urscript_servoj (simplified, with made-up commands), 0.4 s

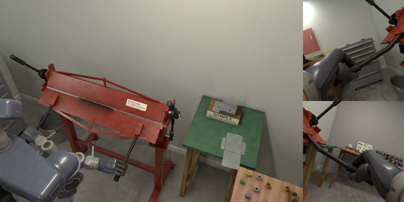R joints 31 -19 -50 108 -98 -90 103, 354 -301 740, 38 -64 -66, -5 -73 68, 7, tips 11 26 125, 21 51 123, 5 45 123, -12 49 120, -28 63 109. L joints 6 -13 -32 109 -91 -99 101, 356 302 742, 39 64 -66, 4 -73 -68, 8, tips 12 -23 125, 20 -48 125, 5 -44 122, -12 -49 120, -27 -64 109. Torso joints 407. Base. Camera -290 -723 1945, 66 28 -69, 39 -92 0
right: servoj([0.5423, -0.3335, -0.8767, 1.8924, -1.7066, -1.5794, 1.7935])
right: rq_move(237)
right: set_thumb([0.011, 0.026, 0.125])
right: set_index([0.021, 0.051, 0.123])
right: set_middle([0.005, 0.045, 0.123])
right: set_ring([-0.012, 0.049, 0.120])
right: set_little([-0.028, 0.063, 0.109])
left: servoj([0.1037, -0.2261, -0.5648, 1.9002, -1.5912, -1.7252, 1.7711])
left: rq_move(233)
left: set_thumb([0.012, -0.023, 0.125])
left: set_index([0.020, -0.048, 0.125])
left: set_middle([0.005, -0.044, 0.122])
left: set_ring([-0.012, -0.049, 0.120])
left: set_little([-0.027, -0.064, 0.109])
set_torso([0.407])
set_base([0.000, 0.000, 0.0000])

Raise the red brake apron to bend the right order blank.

right: servoj([0.5311, -0.2616, -0.9370, 2.0477, -1.8322, -1.5889, 1.3214])
right: rq_move(255)
right: set_thumb([0.019, 0.069, 0.109])
right: set_index([0.020, 0.040, 0.118])
right: set_middle([0.005, 0.042, 0.121])
right: set_ring([-0.011, 0.049, 0.120])
right: set_little([-0.028, 0.062, 0.109])
left: servoj([0.0750, -0.1612, -0.5760, 2.0416, -1.7515, -1.7163, 1.2855])
left: rq_move(255)
left: set_thumb([0.019, -0.067, 0.108])
left: set_index([0.019, -0.032, 0.116])
left: set_middle([0.005, -0.041, 0.120])
left: set_ring([-0.012, -0.049, 0.119])
left: set_little([-0.027, -0.063, 0.109])
set_torso([0.409])
set_base([0.000, 0.000, 0.0002])
